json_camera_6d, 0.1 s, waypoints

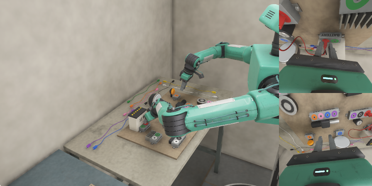R 287 -34 1580, -18 80 58, -54 41 -73, 22. L 48 171 1464, -35 47 81, -79 32 -53, 22. Base. Camera 1740, -6 -89 -46
{"right": {"position": [0.287, -0.034, 1.580], "rotation": [0.824, 0.442, -0.355, -0.538, 0.413, -0.735], "gripper": 0.022}, "left": {"position": [0.048, 0.171, 1.464], "rotation": [0.510, 0.821, -0.258, -0.785, 0.321, -0.529], "gripper": 0.022}, "base": [0.000, 0.000, 0.000]}

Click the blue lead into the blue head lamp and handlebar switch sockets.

{"right": {"position": [0.287, -0.034, 1.580], "rotation": [0.827, 0.441, -0.348, -0.531, 0.412, -0.740], "gripper": 0.022}, "left": {"position": [0.057, 0.126, 1.424], "rotation": [0.516, 0.817, -0.257, -0.783, 0.329, -0.527], "gripper": 0.022}, "base": [0.000, 0.000, 0.000]}
